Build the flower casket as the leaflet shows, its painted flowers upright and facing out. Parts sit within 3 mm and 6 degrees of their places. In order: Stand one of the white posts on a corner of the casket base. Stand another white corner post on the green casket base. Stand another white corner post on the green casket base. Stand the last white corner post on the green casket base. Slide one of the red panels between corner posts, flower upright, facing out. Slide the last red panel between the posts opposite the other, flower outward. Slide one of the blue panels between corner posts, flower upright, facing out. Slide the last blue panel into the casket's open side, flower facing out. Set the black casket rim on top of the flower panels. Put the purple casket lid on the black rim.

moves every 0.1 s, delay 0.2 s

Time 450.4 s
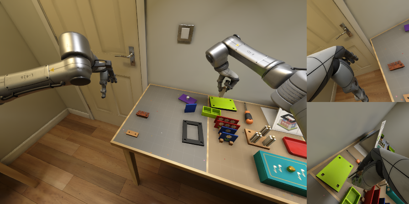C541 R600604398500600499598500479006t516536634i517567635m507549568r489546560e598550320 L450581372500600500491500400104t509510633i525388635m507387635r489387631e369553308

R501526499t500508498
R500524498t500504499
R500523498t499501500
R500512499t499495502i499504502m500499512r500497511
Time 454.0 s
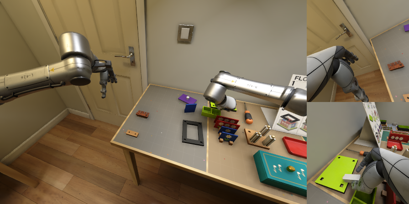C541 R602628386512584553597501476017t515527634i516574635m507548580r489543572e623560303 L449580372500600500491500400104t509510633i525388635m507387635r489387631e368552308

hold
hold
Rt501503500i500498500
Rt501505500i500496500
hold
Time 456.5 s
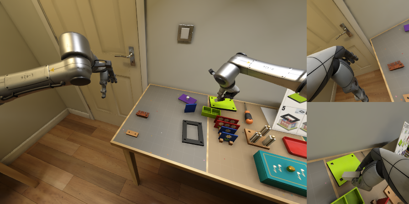C541 R601615391497600509593500536006t516535634i517566635m507548569r489545561e622547304 L449580372500600500491500400104t509510633i525388635m507387635r489387631e368552308

R496499508486476489500
R496499507487477488500
R495500506489477487500
R495500506490476486500
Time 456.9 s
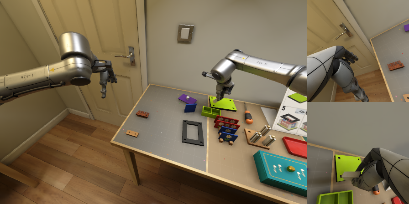C541 R600615394512598486574500567007t516535634i517566635m507549567r489546560e616545309 L449580372500600500491500400104t509510633i525388635m507387635r489387631e369552308

R494500505491476485500
R495501505492477484500
R495503504494478484500
R496509502496482487500
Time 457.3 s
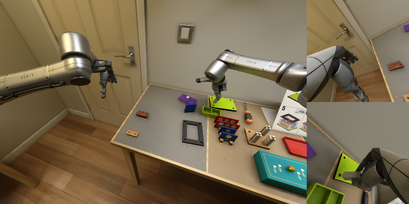C541 R599615397539590480546500589007t516535634i517566635m507549567r489546560e612543312 L449580372500600500491500400104t509510633i525388635m507387635r489387631e369552308

R498515501498489492500
R499515500499495496500
R500508499500498499500
hold
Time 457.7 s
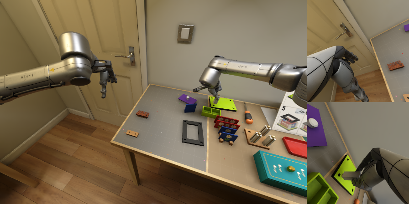C541 R599620399557581486525499597007t516535634i517566635m507549567r489546560e610545314 L449580372500600500491500400104t509510633i525388635m507387635r489387631e369552308

hold
hold
hold
hold
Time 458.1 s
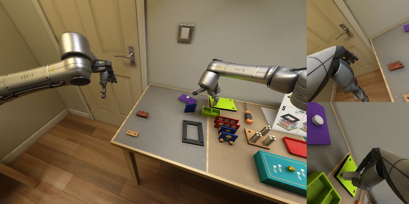C541 R599621399557581486524499597007t516535634i517566635m507549567r489546560e610545314 L449580372500600500491500400104t509510633i525388635m507387635r489387631e369552308

hold
R501499499
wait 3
R500500499500502500500
R500501500501504500500
R500503500
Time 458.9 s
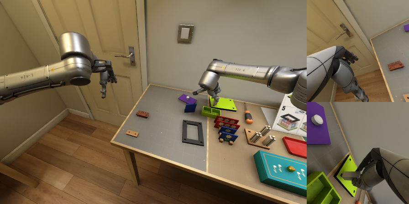C541 R599621399557581486525499597007t516535634i517566635m507549567r489546560e609545314 L449580372500600500491500400104t509510633i525388635m507387635r489387631e369552308

R501505499
R501506499
R500505499
hold
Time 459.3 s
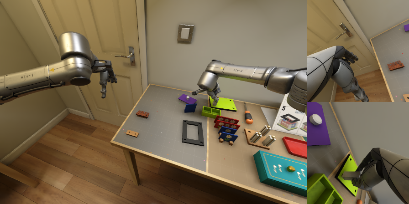C541 R599624399557581485528499596007t516535634i517566635m507549567r489546560e608547315 L449580372500600500491500400104t509510633i525388635m507387635r489387631e369552308

hold
hold
Rt501506499i501495499
Rt500502500i500498500
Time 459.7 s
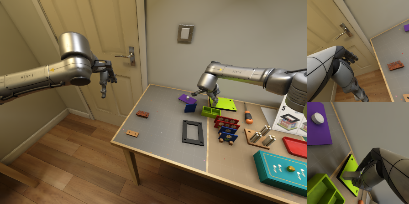C541 R599624399557581485528498596007t516535634i517566635m507549567r489546560e608547315 L449580372500600500491500400104t509510633i525388635m507387635r489387631e369552308

Rt500499500i500501500
hold
R501500499t500499500i500501500
Ri500501500
Rt500497500i500503500
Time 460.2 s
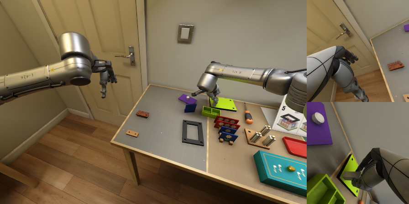C541 R599624399557581485528499596009t516533634i517568635m507549567r489546560e608547315 L449580372500600500491500400104t509510633i525388635m507387635r489387631e369552308

Rt499495500i499505500m500498503r500499503
Ri499505500m500498506r500499506
Rm499499506r500499506
Rm499500505r500499506
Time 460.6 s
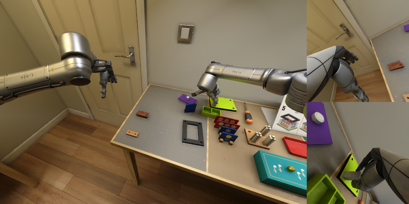C541 R599624399557581485528499596015t515529634i516572635m507547570r489545563e608547315 L449580372500600500491500400104t509510633i525388635m507387635r489387631e369552308

Rt500499500r500499505
R500497499m500500502r500499504
R500485499m500500502r500499502
R501471498500500501500m500500502
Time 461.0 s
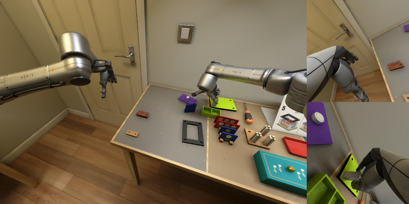C541 R599624399557581485528499596017t515528634i516574635m507547575r489544571e608547315 L449580372500600500491500400104t509510633i525388635m507387635r489387631e369552308

R504460492501500502500m500500502
R508457485502501503500m500500502
R515469473503501506500m500500502e531485475
R521486462504500508500m500500502
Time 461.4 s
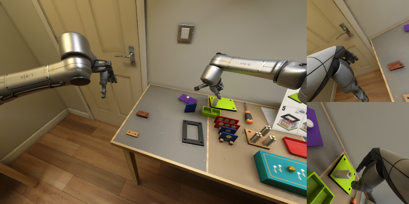C541 R601607395554583487528497596017t515528634i516574635m507546578r489543571e614538310 L450580372500600500491500400104t509510633i525388635m507387635r489387631e369552308

R525496456505500509500m500501502
R525499455505500510500
R525499456505500510500
R525500456505501510500
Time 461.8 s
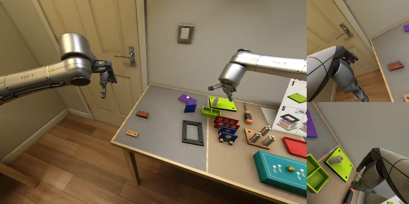C541 R610606377542590495528493596017t515528634i516574635m507547580r489543571e631534292 L449581372500600500491500400104t509510633i525388635m507387635r489387631e368553308

R524500455505501510500
R524499455505500510500
R524499455506500510500
R524500456506500510500
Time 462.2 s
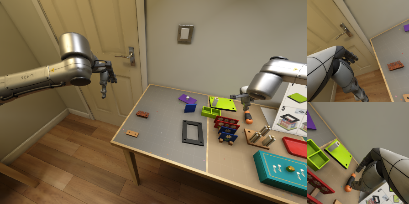C541 R620606359529596503529488595017t515528634i516574635m507547580r489543571e644531268 L449581372500600500491500400104t509510633i525388635m507387635r489387631e368553308

R524499456505500510500
R524499456505500510500
R523501457506500510500
R522504459506501509500
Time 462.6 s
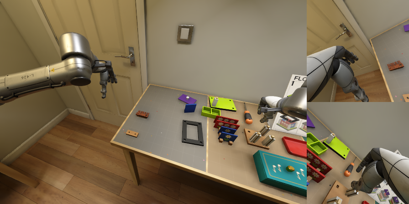C541 R628606343517598511531484594017t515528634i516574635m507547580r489543571e649526242 L449581372500600500491500400104t509510633i525388635m507387635r489387631e368553309

R517513468504501507500
R510524479502500504500
R505529490501500502500
R501529497
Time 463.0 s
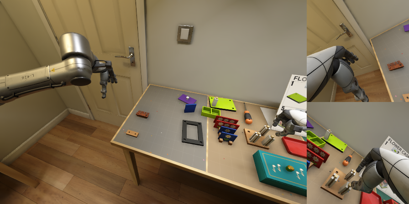C541 R635614329507598518533481592017t515527634i516574635m507547580r489543571e648522227 L449581372500600500491500400104t509510633i525388635m507387635r489387631e368553309

R499526499
R499522499
R499512498
R499503499
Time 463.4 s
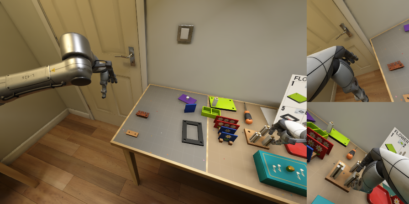C541 R635625328506598518533481592017t515527634i516574635m507547580r489543571e649525232 L449581372500600500491500400104t509510633i525388635m507387635r489387631e368553309

hold
hold
hold
hold
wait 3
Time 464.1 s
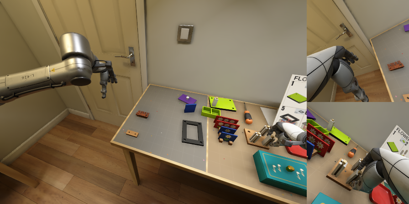C541 R635625329506598518533481592017t515527634i516574635m507547580r489543571e649526233 L449581372500600500491500400104t509510633i525388635m507387635r489387631e368553309

Rt500503500i500496500
Rt501505500i500495500
Ri501495500
Rt501504500i501494500
Rt500503500i500495500
Rt501504500i500495500
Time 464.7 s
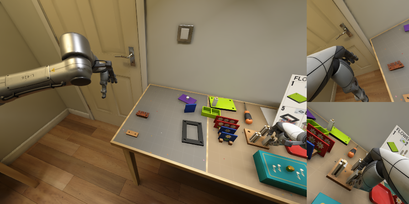C541 R635625329507598518533481592008t516533634i517567636m507547580r489543571e649526233 L449581372500600500491500400104t509510633i525388635m507387635r489387631e368553309

Rt500501499i500497499
R499499499t500506498i501493497m500500498r500500499
Rt500508498i501491497m500500496r500500497
Rt500509498i501493498r500500497
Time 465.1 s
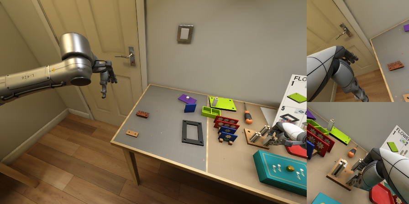C541 R635625329507598518533481592007t516533634i517565635m507547579r489543571e649526233 L449581372500600500491500400104t509510633i525388635m507387635r489387631e368553309

R499491499t501509498m500500497r500500497
R499478499t500508498m500500497r500500497
R499463500t500508498m500500497r500500497
R498451501
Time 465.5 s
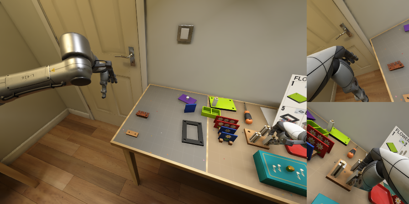C541 R635621328507598518534481592007t516534634i517565635m507547575r489543567e649524230 L449581372500600500491500400104t509510633i525388635m507387635r489387631e368553309

R494452511500499500500t500508498m500500497r500501497
R489464527t500508498m500500497
R485480542500498501500t500508498m500500497r500501497
R482492550t500508498m500500497r500501498
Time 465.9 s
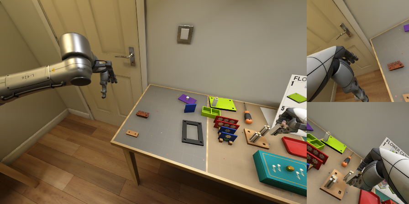C541 R633602335507598518533481592007t516533634i517565635m507548571r489544563e648521228 L449580372500600500491500400104t509510633i525388635m507387635r489387631e369553309

R480498551500498500500t500508498m500501497e501515552
R480499551t500508498r500501499e497513554
R480497551501498499500t500508498r500501499e493512554
R480498550t500508498
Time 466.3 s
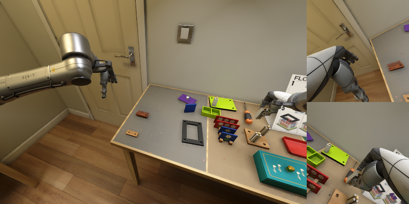C541 R626601356505598517530482594007t516533634i517565635m507548568r489545561e649527248 L449580372500600500491500400104t509510633i525388635m507387635r489387631e368553309

R480499550501498500500t500508498
R481500551t500508498
R481499552502498499500t500508498
R480499551t500508498
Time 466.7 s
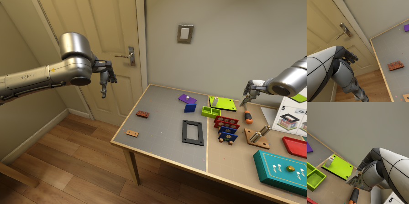C541 R618601379505598517528483594007t516534634i517565635m507549568r489546560e644532269 L449580372500600500491500400104t509510633i525388635m507387635r489387631e368553309

R480499551501499499500t500508498
R481499551501498500500t500508498
R482502549t500508498
R484507545502499499500t500508498
